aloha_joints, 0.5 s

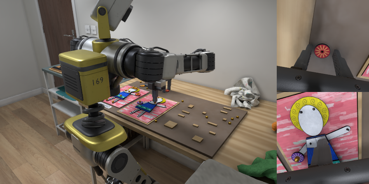R joints 82 10 -102 99 80 -79 87, 356 29 53, 1 0 -100, 8 -100 0, 0. L joints 82 13 -106 52 95 -72 -47, 565 115 24, 0 0 -100, -100 -8 0, 46. Torso joints 391. Base. Camera -427 -668 555, 63 67 -40, 72 -70 -3
[1.437, 0.232, -1.845, 0.908, 1.658, -1.253, -0.813, 0.42, 1.437, 0.168, -1.775, 1.734, 1.396, -1.372, 1.514, 0.00, 0.391, 0.000, 0.000, 0.000]

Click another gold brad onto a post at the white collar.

[1.437, 0.231, -1.844, 0.904, 1.659, -1.254, -0.815, 0.42, 1.441, 0.170, -1.770, 1.741, 1.401, -1.379, 1.516, 0.17, 0.391, 0.000, 0.000, 0.000]
